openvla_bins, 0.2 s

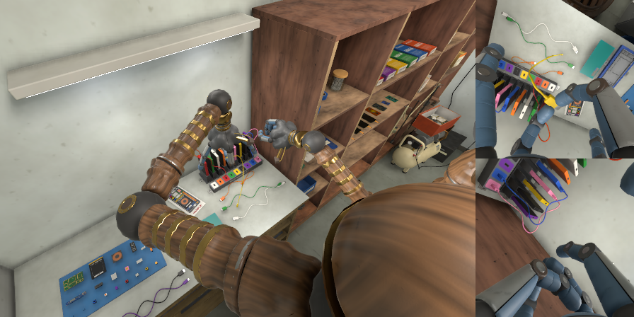R 127 -128 1037, -53 -24 82, -28 -86 -43, 0, tips 0 33 117, 17 0 179, 1 -8 152, -17 0 179. L -41 2 939, 7 66 75, 31 70 -65, 10, tips 0 15 162, 117 0 177, 0 -15 162, -119 0 176. Base. Camera 1020, -3 -67 -74

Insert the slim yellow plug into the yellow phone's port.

131 160 140 127 123 122 0 128 128 128 128 128 128 128 128 128 128 128 128 127 123 123 128 128 128 0 128 128 128 128 128 128 128 128 128 128 128 128 128 128 128
